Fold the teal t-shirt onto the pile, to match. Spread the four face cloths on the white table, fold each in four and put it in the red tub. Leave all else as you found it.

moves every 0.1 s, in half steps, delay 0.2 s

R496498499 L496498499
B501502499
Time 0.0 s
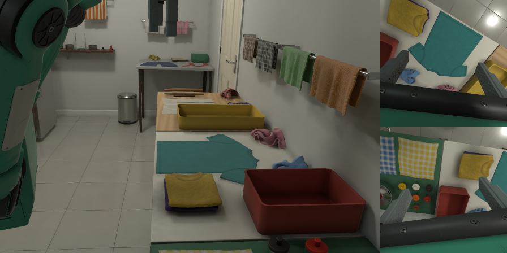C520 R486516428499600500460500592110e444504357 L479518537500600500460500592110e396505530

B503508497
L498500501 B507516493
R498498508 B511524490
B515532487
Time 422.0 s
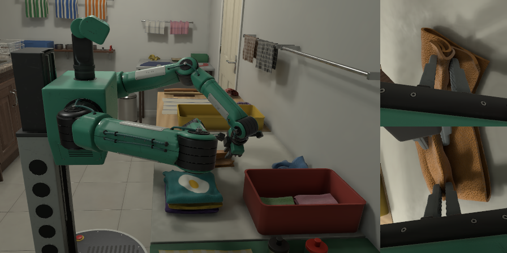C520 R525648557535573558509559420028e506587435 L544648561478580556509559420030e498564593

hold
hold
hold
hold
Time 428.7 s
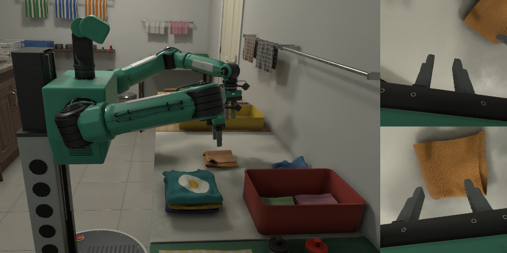C520 R534638563508600501516500401066e512566473 L549621601506599485414497450030e472562667

R500514500500500502500 L499494518505532489500
R499514498 L500494516507530487500
R499516498 L500494515507530487500
R498516500 L498494514507530489500
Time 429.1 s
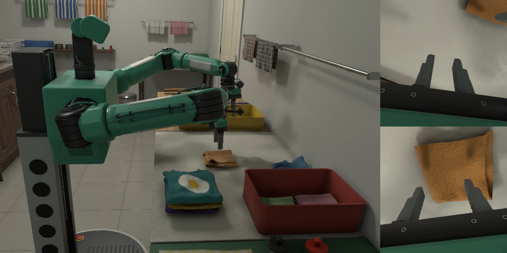C520 R535641564505600500515500401066e513569474 L550620606511598486405506471030e469564670

R498514500 L499496512507528489500
R499514498 L500496508506524491500
R499510496 L499496506504518493500
R499506496 L500496502503512495500
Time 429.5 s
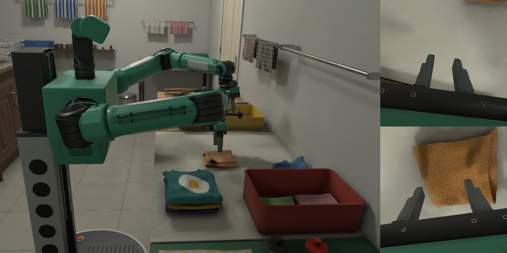C520 R535645564505600500515500401066e514571475 L550620609516598488401515492030e467565672

hold
hold
hold
hold
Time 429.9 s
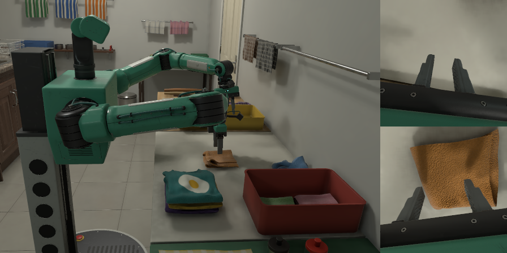C520 R535646564505600500515500401066e514571474 L550620609517598488401517497030e467565673

hold
R497496497 L497498495
hold
L499496496
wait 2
R501508496
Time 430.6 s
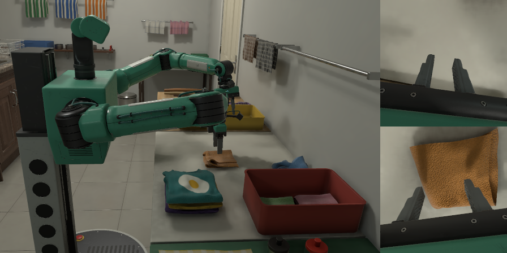C520 R535646563505600500515500401066e514571474 L550620609517598488401517497030e467565673

R501516496
R501520494
R501520494
R501520494e502510500
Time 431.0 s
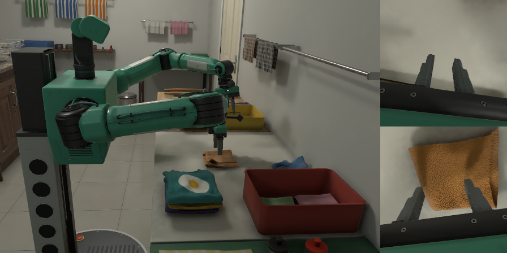C520 R535648563505600500515500401066e514573474 L550619609517598488401517497030e467565673

R501518496e501508502
R500510498
hold
hold
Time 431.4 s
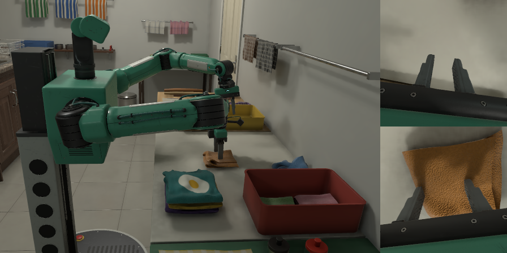C520 R536652562505600500515500401066e514574474 L550619609517598488401517497030e467565673

hold
R499502498
R499504498
R499504498
R499504498
R499504498
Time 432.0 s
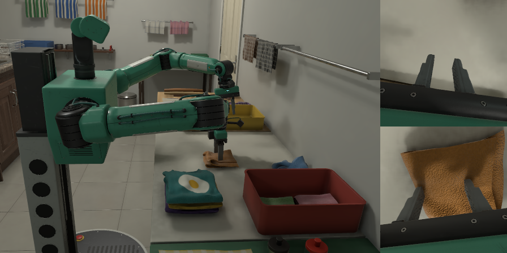C520 R536653562505600500515500401066e514574474 L550619609517598488401517497030e467565673

R499506498
hold
hold
hold
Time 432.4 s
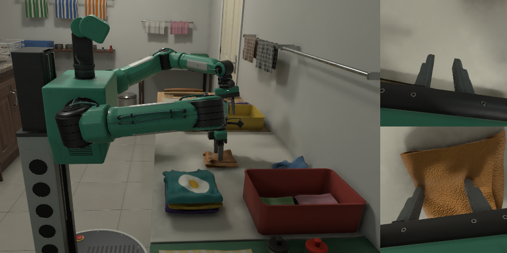C520 R536653562505600500515500401066e514574474 L550619609517598488402517497030e467565673

R499504498502498500493
R499506498
hold
R498506500500500500493
hold
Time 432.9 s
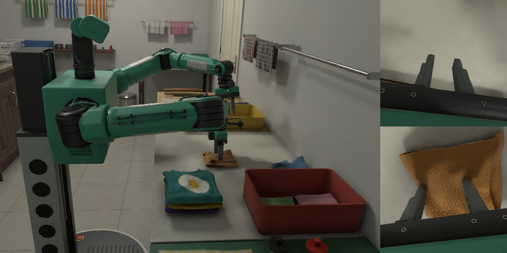C520 R536654562505600501516500401059e514575474 L550619609517598488401517497030e467565673

R499506498500500500493
hold
R498508500502500500493
hold
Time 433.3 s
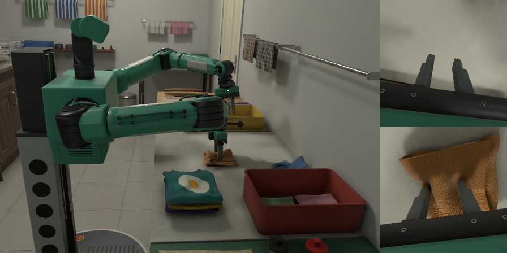C520 R536654562505600500516499401045e514575474 L550619609517598488401517497030e467565673

R499506498500500500493
hold
R498506500502500500493
hold
